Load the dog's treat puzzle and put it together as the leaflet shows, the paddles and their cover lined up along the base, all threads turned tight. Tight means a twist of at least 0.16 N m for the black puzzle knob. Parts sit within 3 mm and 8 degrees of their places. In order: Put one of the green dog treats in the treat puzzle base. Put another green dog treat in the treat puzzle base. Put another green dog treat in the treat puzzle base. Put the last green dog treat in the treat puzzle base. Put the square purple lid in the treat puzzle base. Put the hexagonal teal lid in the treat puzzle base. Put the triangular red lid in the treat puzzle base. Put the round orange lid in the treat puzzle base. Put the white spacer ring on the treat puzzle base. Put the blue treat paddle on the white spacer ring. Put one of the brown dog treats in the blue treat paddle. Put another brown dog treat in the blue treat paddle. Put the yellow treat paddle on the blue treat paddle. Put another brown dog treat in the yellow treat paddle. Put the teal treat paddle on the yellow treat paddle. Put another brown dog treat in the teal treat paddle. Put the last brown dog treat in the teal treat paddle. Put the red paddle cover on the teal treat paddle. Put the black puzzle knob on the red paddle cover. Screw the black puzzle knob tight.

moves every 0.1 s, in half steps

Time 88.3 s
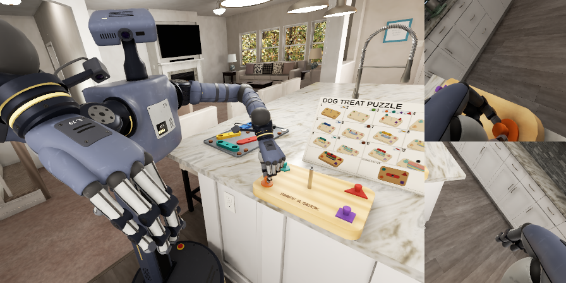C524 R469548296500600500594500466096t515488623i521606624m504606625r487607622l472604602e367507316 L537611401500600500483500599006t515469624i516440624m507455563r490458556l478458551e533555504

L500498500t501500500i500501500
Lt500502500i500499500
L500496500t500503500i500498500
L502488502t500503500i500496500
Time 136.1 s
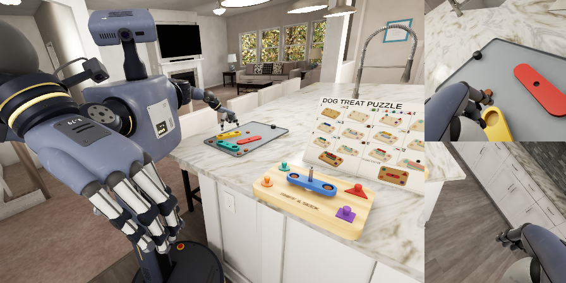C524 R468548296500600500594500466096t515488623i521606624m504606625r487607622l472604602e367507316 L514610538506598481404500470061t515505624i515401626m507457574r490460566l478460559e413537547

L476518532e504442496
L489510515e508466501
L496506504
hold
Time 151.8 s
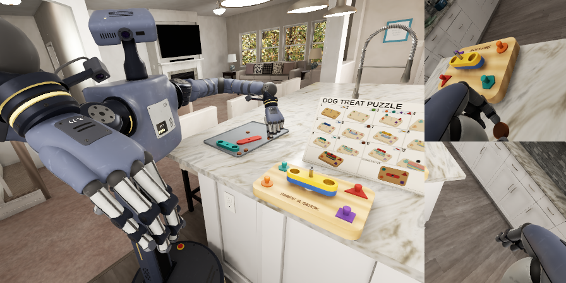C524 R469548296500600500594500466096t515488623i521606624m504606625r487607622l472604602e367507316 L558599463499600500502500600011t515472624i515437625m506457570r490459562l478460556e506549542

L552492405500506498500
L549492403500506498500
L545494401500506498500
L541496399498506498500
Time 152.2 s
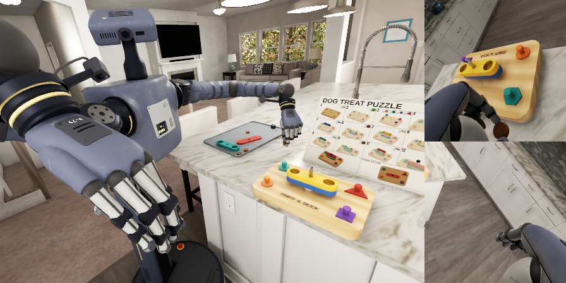C524 R469548296500600500594500466096t515488623i521606624m504606625r487607622l472604602e367507316 L568598442499600500506500600011t515472624i515437625m506457570r490459562l478460556e522552525

L537496396498506498500
L531496396500506500500e550498405
L527496396500506500500
L525498393500506498500
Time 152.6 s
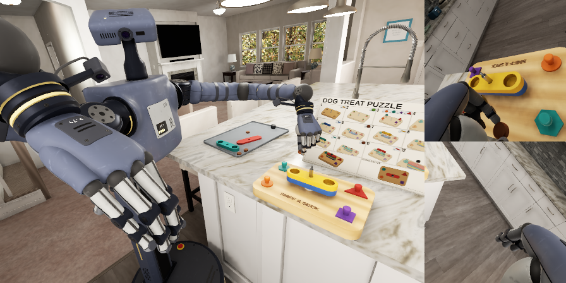C524 R469548296500600500594500466096t515488623i521606624m504606625r487607622l472604602e367507316 L575597419499600500511500599011t515472624i515437625m506457570r490459562l478460556e533553504

L521500393500506498500
L517500393498506498500
L515502395498504498500
L511504402500504498500e505492398
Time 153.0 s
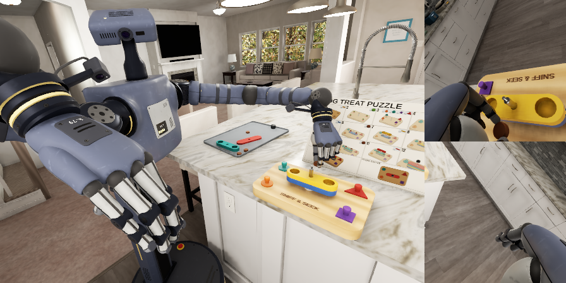C524 R469548296500600500594500466096t515488623i521606624m504606625r487607622l472604602e367507316 L579597396499600500515500599011t515472624i515437625m506457570r490459562l478460556e538553480

L506504416500504498500e500488410
L504504438
L503508460
L501506482
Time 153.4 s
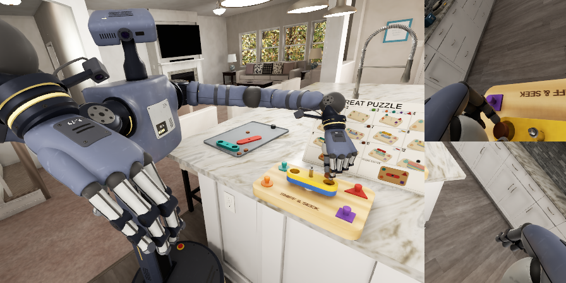C524 R468548295500600500594500466096t515488623i521606624m504606625r487607622l472604602e367507316 L580599381500600500517500599011t515472624i515437625m506457570r490459562l478460556e537552464

L500502496498502500500
hold
hold
L500512500
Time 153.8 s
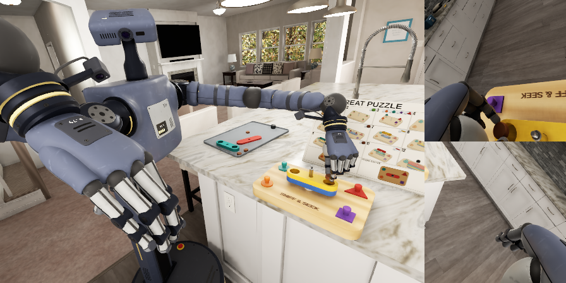C524 R469548296500600500594500466096t515488623i521606624m504606625r487607622l472604602e367507316 L580599380500600500518500598011t515472624i515437625m506457570r490459562l478460556e537552463

L500522502i500502500m500500499
L500518502t500499500i500501500m500500499
Lt500501500i500499500m500500501
L500500500t500503500i500498500m500500501
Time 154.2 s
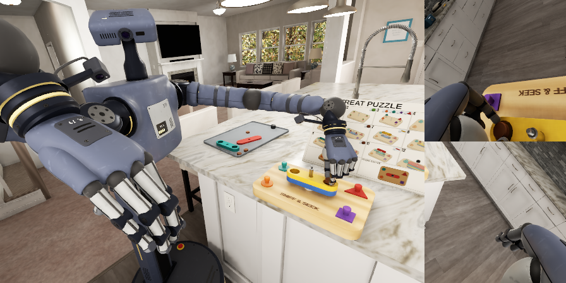C524 R469548296500600500594500466096t515488623i521606624m504606625r487607622l472604602e367507316 L580602381500600500518500598011t515473624i515436625m506456570r490459562l478460556e536554463

Lt500504500i500496500
Lt500503500i500497500
Lt500501500i500496500m500500501r500500502l500500501
L500498502m500500502l500500502
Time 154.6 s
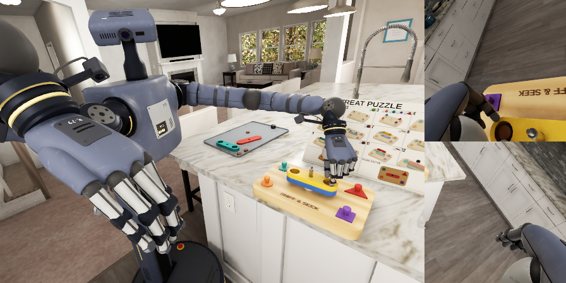C524 R469548296500600500594500466096t515488623i521606624m504606625r487607622l472604602e367507316 L580602380500600500518500598016t515476624i515433625m506456571r490459562l478460556e536554463

L499488510500496500500l500501503
L500478524500492500500m500500502r500500502
L503478552500484500500m500500502
L503484578500476500500
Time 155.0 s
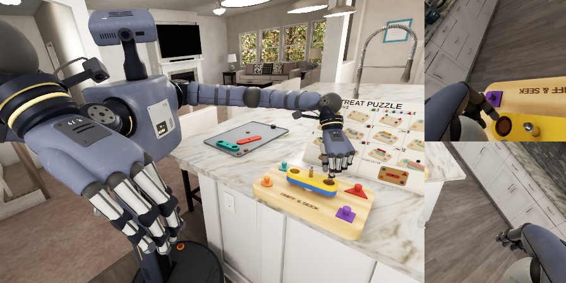C524 R469548295500600500594500466096t515488623i521606624m504606625r487607622l472604602e367507316 L581599386500600500512500599017t515476624i515431626m506457573r490459565l478461559e538553471

L501492598500470500500r500500501e498490618
L501496610500466500500
L498496614500464500500
L494500614500464502500
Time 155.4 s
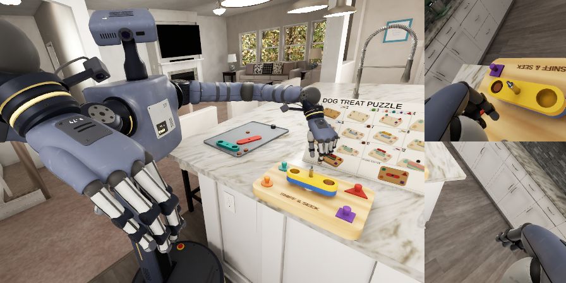C524 R469548296500600500594500466096t515488623i521606624m504606625r487607622l472604602e367507315 L581597409501600500487500599017t515476624i515431626m506457574r490459566l478461559e535551498

L492502612500466502500
L490504614500466502500
L488504613500464500500e447486597
L486506613500464500500e444482588
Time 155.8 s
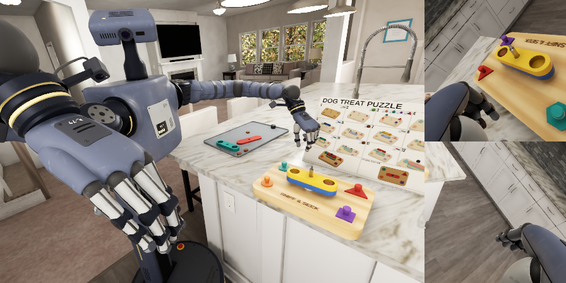C524 R469548296500600500594500466096t515488623i521606624m504606625r487607622l472604602e367507315 L579598434500600500461500592017t515476624i515431626m506457574r490459566l478461559e525550521

L485506611500464502500
L483508611500464502500
L481508611502464500500
L477508611502464500500
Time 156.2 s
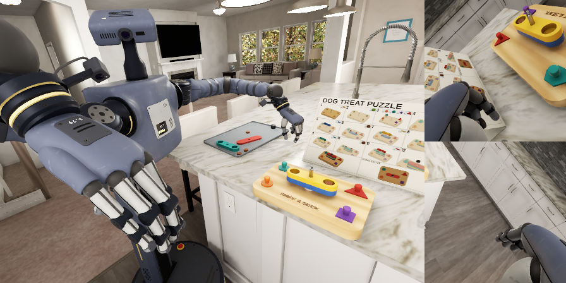C524 R469548296500600500594500466096t515488623i521606624m504606625r487607622l472604602e367507316 L576600458500600500437500578017t515476624i515431626m506457574r490459566l478461559e510547539

L475508611500464500500
L473510610500464502500
L471508610500464502500
L469510608502464500500
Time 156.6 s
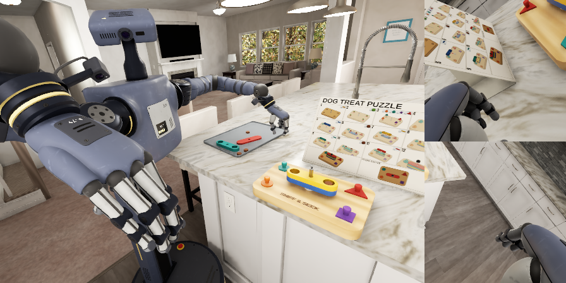C524 R469548296500600500594500466096t515488623i521606624m504606625r487607622l472604602e367507316 L570601483500600499418500557017t515476624i515431626m506457574r490459566l478461559e492543551

L467512606502464500500
L463512606500464500500
L461512608500464500500e416480522
L459512605500464500500
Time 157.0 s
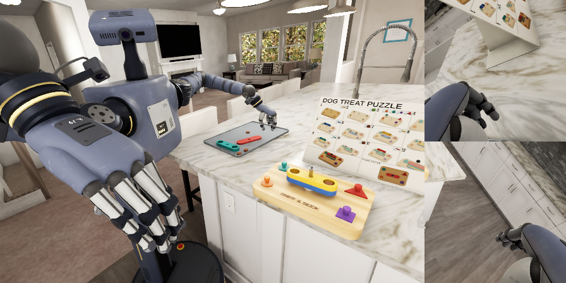C524 R469548296500600500594500466096t515488623i521606624m504606625r487607622l472604602e367507315 L562604506500600500406500533017t515476624i515431626m506457574r490459566l478461559e474538558

L457512603500464502500
L455514603502464502500
L455514603502466500500
L453516601500466500500e432486499
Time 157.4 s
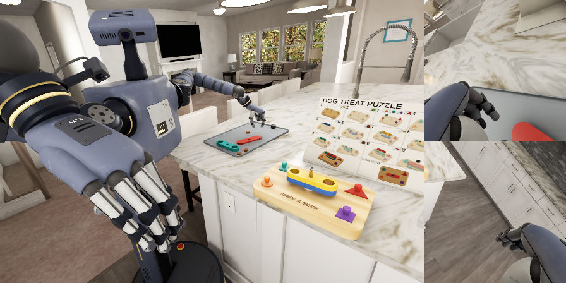C524 R469548296500600500594500466096t515488623i521606624m504606625r487607622l472604602e367507316 L553607529500600500400500507017t515476624i515431626m506457574r490459566l478461559e458533559

L454516591500468500500e440494498
L461516578500472500500
L470516556500480500500
L479514537502486502500
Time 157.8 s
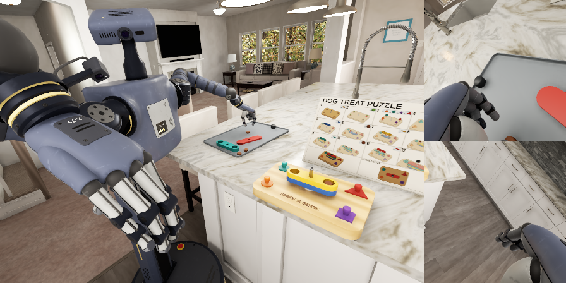C524 R468548296500600500594500466096t515488623i521606624m504606625r487607622l472604602e367507316 L544610546500600499401500486017t515476624i515431626m506457574r490459566l478461559e447531559

L491508519
L498502506
hold
hold
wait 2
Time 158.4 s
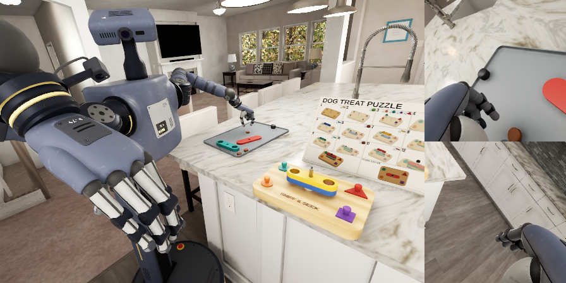C524 R469548296500600500594500466096t515488623i521606624m504606625r487607622l472604602e367507316 L543611548500600500401500483017t515476624i515431626m506457574r490459566l478461559e446531558

L500500498
hold
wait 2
L500512498
L500526498
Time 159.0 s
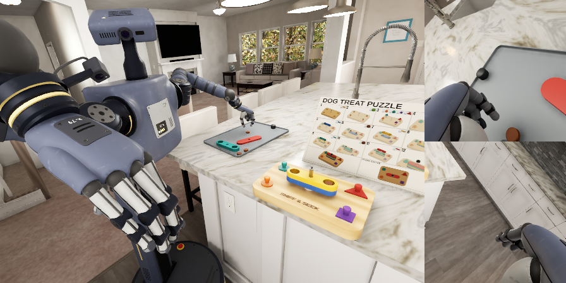C524 R468548296500600500594500466096t515488623i521606624m504606625r487607622l472604602e367507316 L543613548500600500401500483017t515476624i515431626m506457574r490459566l478461559e447531559

L500538500
L500540500
L500534500
L500524500t500497501i500504500
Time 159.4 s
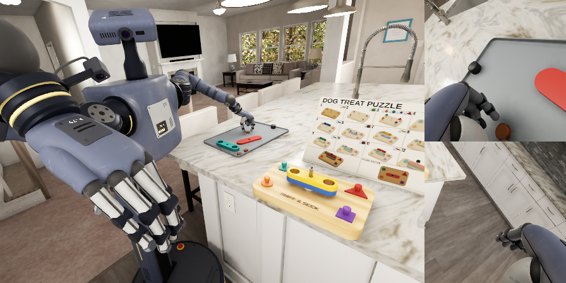C524 R469548296500600500594500466096t515488623i521606624m504606625r487607622l472604602e367507316 L543621548499600500401500483017t515476624i515431626m506457574r490459566l478461559e450533559

L500514500t500490501i500505500
Lt500491500i500505500
Lt500494500i500506500
L500500500t500498499i500504499
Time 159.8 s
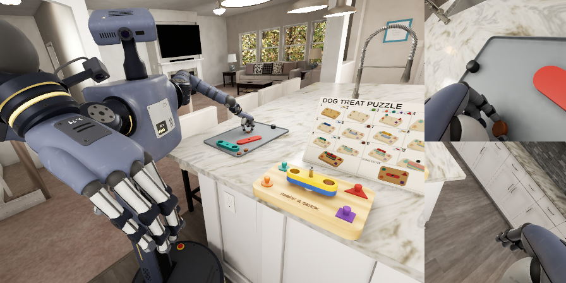C524 R469548296500600500594500466096t515488623i521606624m504606625r487607622l472604602e367507316 L543622548500600500401500483009t515470625i515434626m506457574r490459566l478461559e451534559

Lt500497499i500506499m500500498r500500498l501500499
Lt501496498i501504498m500500497r500500497l501500498
L500498500l501500497
L500488496m500500497r500500498
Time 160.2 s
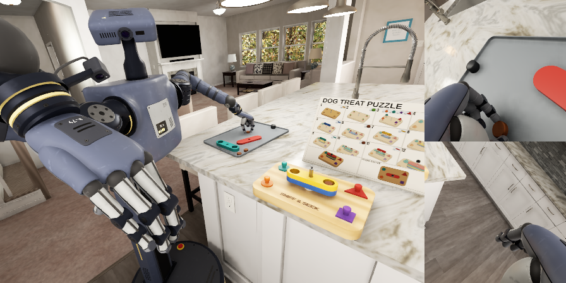C524 R469548296500600500594500466096t515488623i521606624m504606625r487607622l472604602e367507316 L543622548500600500401500483009t515470624i516435625m507456571r490459563l479461557e451534559

L501478490
L502472470500502500500
L505470450500504500500e498508500
L509472426500506500500
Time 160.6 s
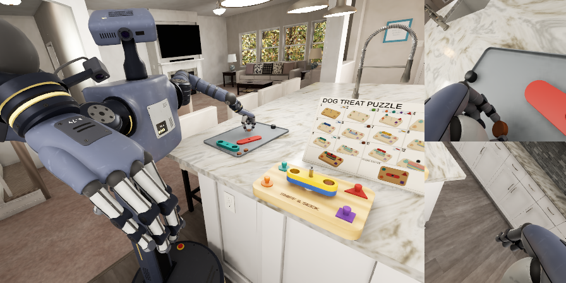C524 R468548296500600500594500466096t515488623i521606624m504606625r487607622l472604602e367507316 L544616540500600500401500485009t515470624i516435625m507456570r490459562l479461556e450534559

L512472407500506500500
L515474397500506500500
L515476395500508500500
L513480395500508500500
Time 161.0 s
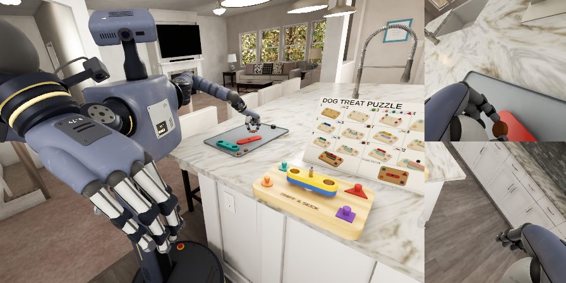C524 R469548296500600500594500466096t515488623i521606624m504606625r487607622l472604602e367507316 L546610517500600501400500490009t515470624i516435625m507456570r490459562l479461556e457537559

L513482393498508500500
L515482393498508500500
L515482393500506500500
L513484393500506500500
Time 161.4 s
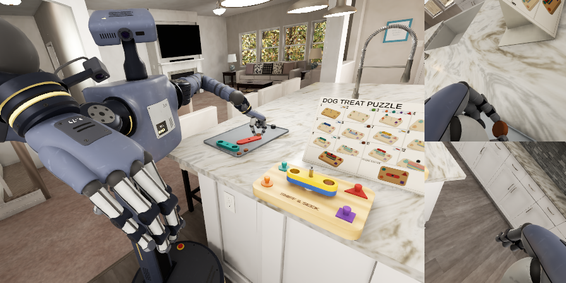C524 R469548296500600500594500466096t515488623i521606624m504606625r487607622l472604602e367507316 L549607494500600500400500495009t515470624i516435625m507456570r490459562l479461556e475540557

L513484393500508500500
L513486393500508502500
L513486393500508502500
L515486393500508500500e606506439
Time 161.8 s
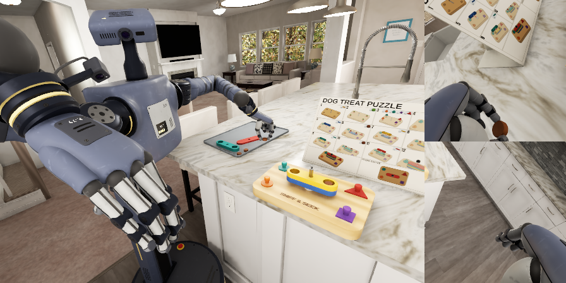C524 R469548296500600500594500466096t515488623i521606624m504606625r487607622l472604602e367507316 L552603470499600500400499501009t515470624i516435625m507456570r490459562l479461556e497544549

L513488393500508500500
L513486393500508498500
L513488391500508500500
L513490391500506500500
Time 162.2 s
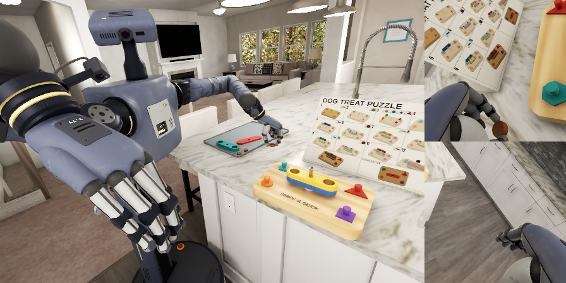C524 R469548296500600500594500466096t515488623i521606624m504606625r487607622l472604602e367507316 L555601447500600500400500507009t515470624i516435625m507456570r490459562l479461556e518545531

L513490393498506500500e571496405
L513490393498508500500
L513490393500508498500
L513492393500508500500
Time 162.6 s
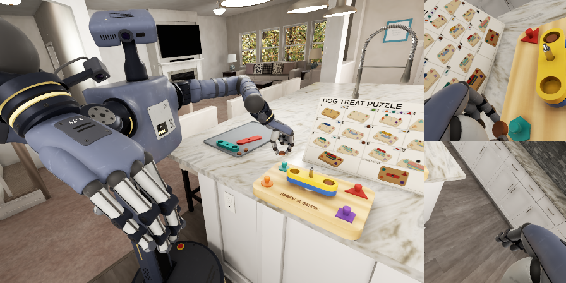C524 R469548296500600500594500466096t515488623i521606624m504606625r487607622l472604602e367508316 L557599423500600500401500512009t515470624i516435625m507456570r490459562l479461556e532545510

L513494395500508500500
L512494405498506500500
L509498418498506498500e517494427
L508504440e510498441
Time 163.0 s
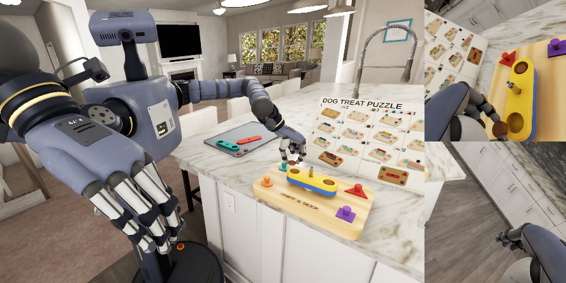C524 R469548295500600500594500466096t515488623i521606624m504606625r487607622l472604602e367507316 L560598403500600500401500517009t515470624i516435625m507456570r490459562l479461556e537545491

L505504460e505504460
L501504482498502500500e501506480
L502502496
Lt499496500r500499499l500499499
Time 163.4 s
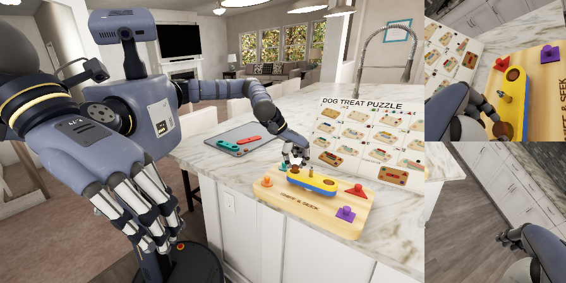C524 R469548296500600500594500466096t515488623i521606624m504606625r487607622l472604602e367507316 L560599400500600500402500518009t515470624i516435625m507456570r490459562l479461556e538546485

L500498502500500500500
hold
L500510502
L502520502t501497499
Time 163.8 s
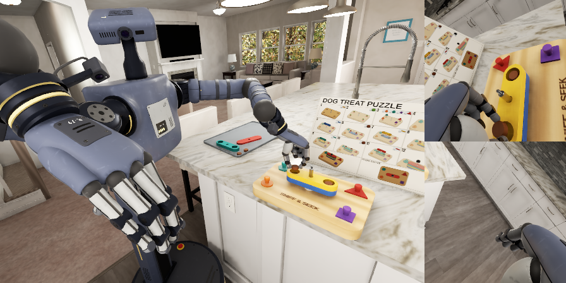C524 R468548295500600500594500466096t515488623i521606624m504606625r487607622l472604602e367507316 L560600400500600500402500518009t514470625i516435625m507456570r491459561l479460556e538546486

L502518502t500499500i500501500
Lt500501500i500499500
Lt500502500i500498500
Lt500503500i500496500
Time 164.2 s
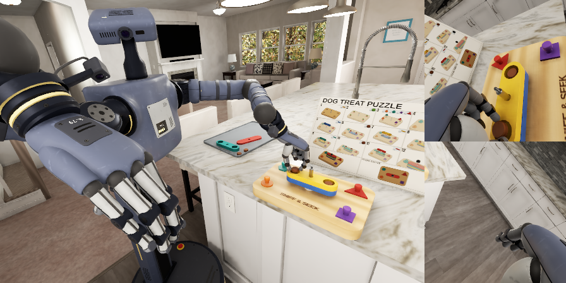C524 R469548296500600500594500466096t515488623i521606624m504606625r487607622l472604602e367507316 L561602400500600500402500518012t514472625i516433625m507456570r491459561l479460556e538547486

Lt500504500i500496500
Lt500505500i500498500m500500501r500500501l500500501
Lt501503500m500500502r500500502l500501502
Lm500500504r500501503l500501503
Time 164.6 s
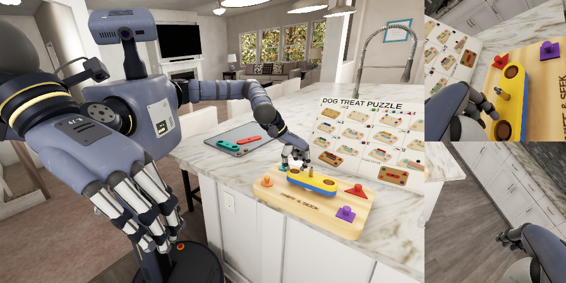C524 R469548296500600500594500466096t515488623i521606624m504606625r487607622l472604602e367507316 L561602400500600500402500518018t514476625i516430625m507457571r491459563l479460557e538547486

L500500502m500500502r500501503
Li499500500m500500502r499500502l500500502
Lm500500502r499500502
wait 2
L499488508
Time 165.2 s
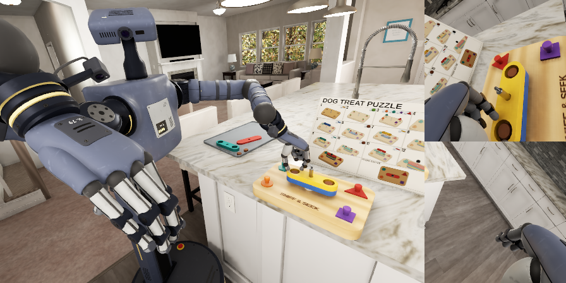C524 R469548296500600500594500466096t515488623i521606624m504606625r487607622l472604602e367507316 L561602400500600500402500518018t515476625i515430625m507457574r490460566l478461559e538547486

L499478522500502500500t500503499i500496500
L495476546498508500500t500512499i500488500
L491482570496512502500t500520500i500480500
L486490593496514502500t500525500i500475500e471488610
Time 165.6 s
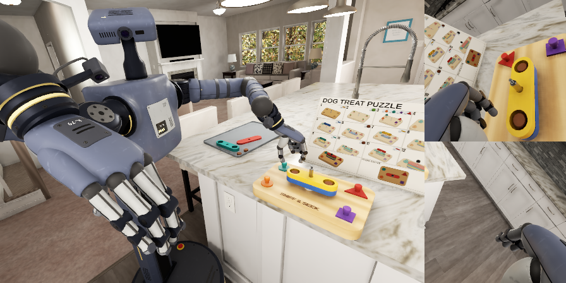C524 R469548295500600500594500466096t515488623i521606624m504606625r487607622l472604602e367507315 L560598409500600499403500523033t515486624i515419625m507457574r490460566l478461559e536545497

Re500502502 L481498607494516502500t500519500e454490623
L477502609494518502500
L473502606496518502500
L467508606496518504500
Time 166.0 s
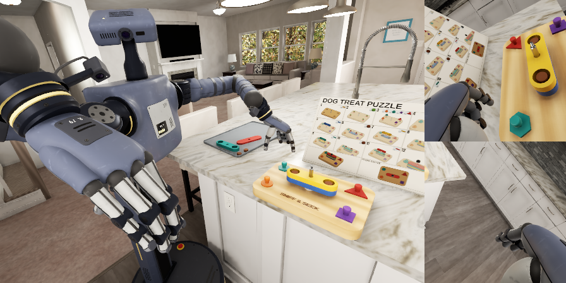C524 R469548296500600500594500466096t515488623i521606624m504606625r487607622l472604602e367507316 L555598432499600495406501535061t515505624i515401625m507457574r490460566l478461559e524544524

L463508604494518504500
L459510603494518504500
L455512603496518504500
L449512599496518504500
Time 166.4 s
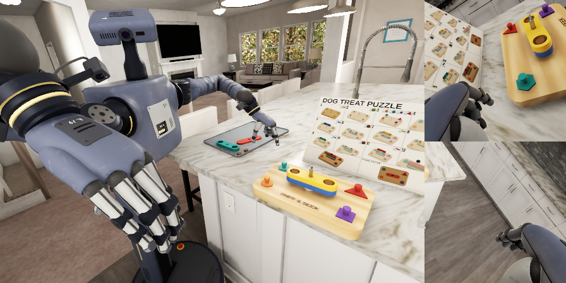C524 R469548296500600500594500466096t515488623i521606624m504606625r487607622l472604602e367507316 L546600455496600491412500548061t515505624i515401625m507457574r490460566l478461559e500544547

L445514597496518504500
L442514592496518504500
L440516590496518504500e367482535
L436518588496518504500e368484521
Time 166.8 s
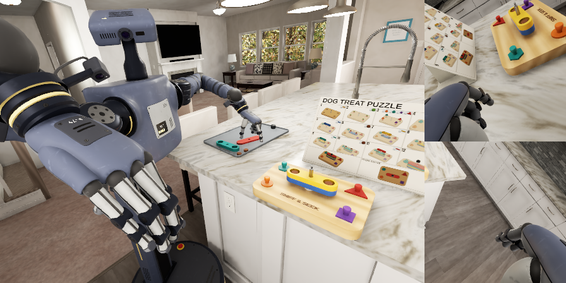C524 R469548296500600500594500466096t515488623i521606624m504606625r487607622l472604602e367507316 L533603475492599489419500559061t515505624i515401625m507457574r490460566l478461559e471540558

L432518586496520504500e375478510
L428520581496520506500e384482500
L427520577498518506500e390488493
L431520568498516504500
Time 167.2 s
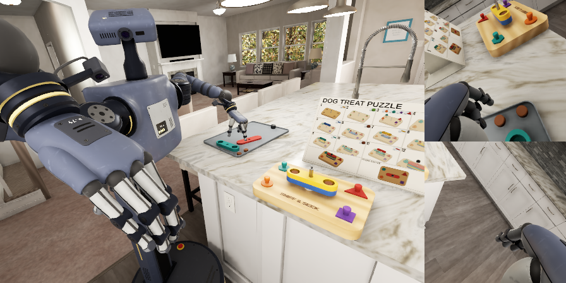C524 R469548296500600500594500466096t515488623i521606624m504606625r487607622l472604602e367507316 L518607493487598487428500569061t515505624i515401625m507457574r490460566l478461559e445536559

L440520556498514504500
L455518539498512504500
L470516524498508502500
L485510513
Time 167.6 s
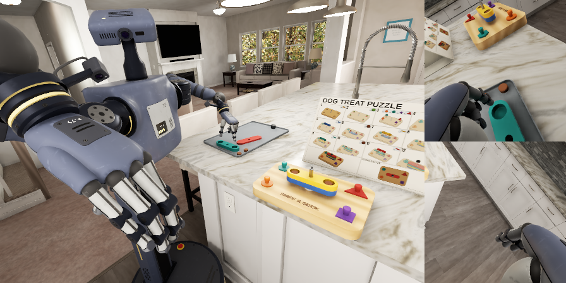C524 R468548296500600500594500466096t515488623i521606624m504606625r487607622l472604602e367507316 L508611502485598486433501575061t515505624i515401625m507457574r490460566l478461559e432537556

hold
hold
hold
L500522498
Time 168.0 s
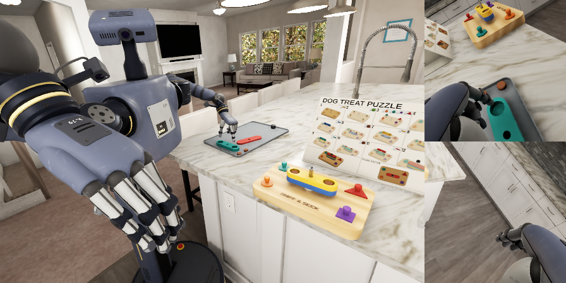C524 R469548296500600500594500466096t515488623i521606624m504606625r487607622l472604602e367507316 L507612503485598486434500575061t515505624i515401625m507457574r490460566l478461559e432537556

L500542498
L500544500
L502536500t500496500i500504500
L500522500t500494501i500506501
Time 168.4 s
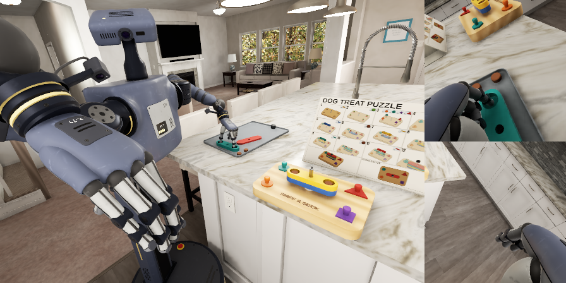C524 R469548296500600500594500466096t515488623i521606624m504606625r487607622l472604602e367507316 L507621503484598486434500575058t515503624i515404625m507457574r490460566l478461559e436538557

L500508500t500494501i500506501m500500499r500500499
Lt500498500i500502500m499500500r501500500
L500500500t500498499i500502499
hold
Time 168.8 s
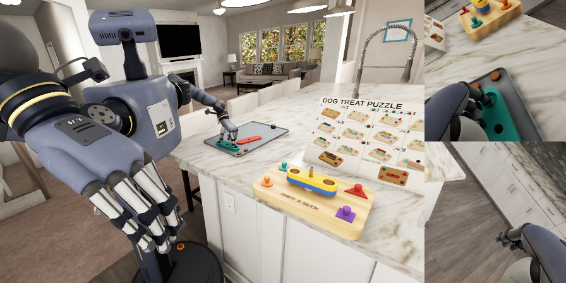C524 R469548296500600500594500466096t515488623i521606624m504606625r487607622l472604602e367507316 L507621503485598486434500575052t515499625i515407625m506457574r491460566l478461559e436538557

Lt500497500i500503500
L500498500t500496501i500504501r499500500
L500488498t500488501i500512501m501500497r499500498l501500498
L503476492t501481500i501519500r500500497e494500498
L511468479t501479499i501521499m501500497r500500497l501500497e508500501
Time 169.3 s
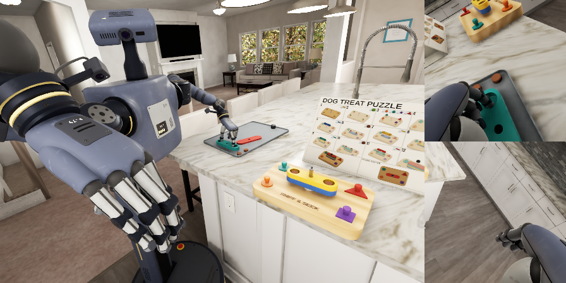C524 R469548296500600500594500466096t515488623i521606624m504606625r487607622l472604602e367507316 L507619502485598486434500575049t515497625i515409626m506457572r490460564l479460558e435538557

L523464461m500500497r500500497
L536460440t501479499m500500497r500500497l500500498
L543458425500498500500m500500497r500500497l500500498
L548460417m500500497r500500497l500500498
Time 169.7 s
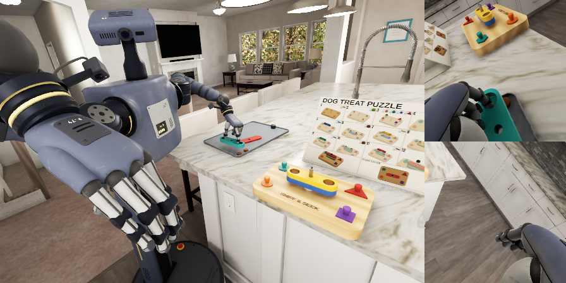C524 R468548296500600500594500466096t515488623i521606624m504606625r487607622l472604602e367507316 L514610490485598486433500575049t515497625i515410625m507457569r490460561l479460555e446536559

L550462415
L550464413500498500500t500479500m500500497r500499497l500499498
L550464411
L552466411m500500497l500499498
